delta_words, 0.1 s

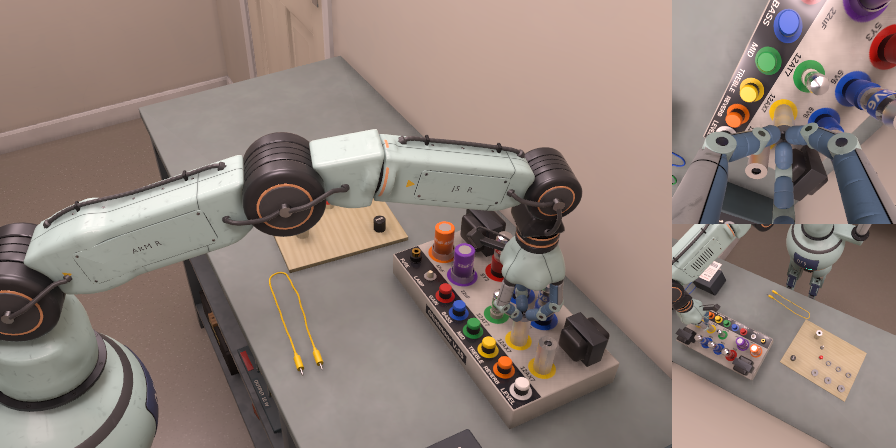R 258 827 732, 2 100 1, 88 -2 47, 7, tips 0 -13 145, 10 5 144, -10 5 144. Base. Camera 951, -3 66 75, 100 4 0

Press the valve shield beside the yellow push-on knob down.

R down 17 near 1 tipleft 1 open 27t500486503i515510505m485509505 B500500500
